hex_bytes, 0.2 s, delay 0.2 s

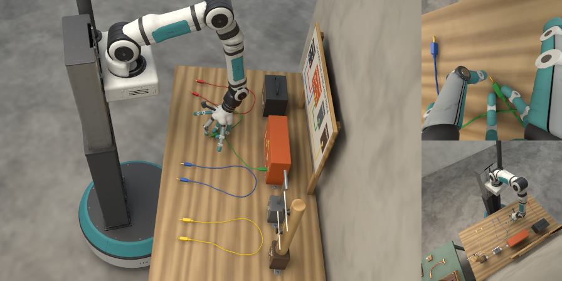R 80 1572 1267, -39 90 -20, 80 44 41, 39, tips 0 -28 147, 112 -37 129, 16 22 147, -16 22 147, -113 -37 129. Base. Camera 1600, 4 79 61, 100 -5 0

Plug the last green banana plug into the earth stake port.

80180A80A800800800CA080080080080080080080080080080080080080B806810800800800
